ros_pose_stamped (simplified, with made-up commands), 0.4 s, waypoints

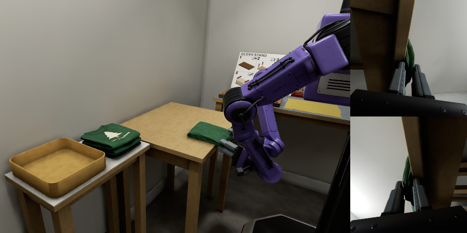R 387 -45 727, 96 23 19, 19 0 -98, 22. L 380 90 726, 96 -19 19, -19 -1 98, 18. Base. Camera 156 920 1149, 46 -82 -34, -87 -50 4
right_pose: {position: {x: 0.3866, y: -0.0447, z: 0.7267}, orientation: {x: -0.508, y: 0.384, z: -0.490, w: 0.595}}
right_gripper: {position: 0.0216}
left_pose: {position: {x: 0.3800, y: 0.0896, z: 0.7256}, orientation: {x: 0.500, y: 0.394, z: 0.502, w: 0.585}}
left_gripper: {position: 0.0181}
base: {forward: 0.0000, left: 0.0000, turn_left: 0.000}

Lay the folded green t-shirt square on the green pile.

right_pose: {position: {x: 0.3869, y: -0.0448, z: 0.7230}, orientation: {x: -0.508, y: 0.385, z: -0.490, w: 0.595}}
right_gripper: {position: 0.0156}
left_pose: {position: {x: 0.3806, y: 0.0894, z: 0.7223}, orientation: {x: 0.500, y: 0.394, z: 0.502, w: 0.585}}
left_gripper: {position: 0.0136}
base: {forward: 0.0001, left: 0.0000, turn_left: 0.000}
